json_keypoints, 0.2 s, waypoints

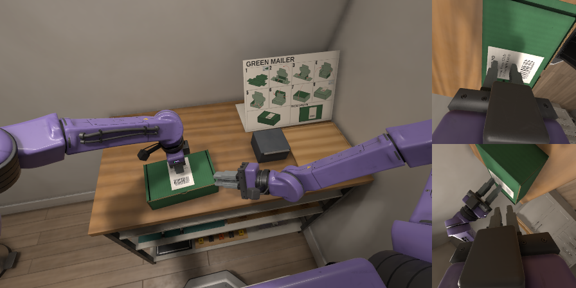R 417 -89 918, 44 82 -36, -58 -5 -82, 14. L 519 32 873, 4 0 -100, -100 -9 -4, 28. Base. Head -12 52. Camera 125 -16 1477, 60 -13 -79, -21 -98 0
{"right": {"points": [363.9, -187.7, 960.9, 426.4, -87.9, 932.2, 406.7, -89.5, 904.2]}, "left": {"points": [513.9, 32.1, 992.6, 495.3, 30.0, 871.7, 543.1, 34.2, 873.8]}, "base": [0.0, 0.0, 0.000], "head": [-0.211, 0.908]}

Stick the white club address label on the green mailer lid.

{"right": {"points": [359.1, -195.6, 966.7, 421.3, -95.6, 938.1, 401.6, -97.2, 910.1]}, "left": {"points": [490.2, 29.9, 997.5, 470.6, 28.0, 876.8, 518.3, 32.2, 878.4]}}
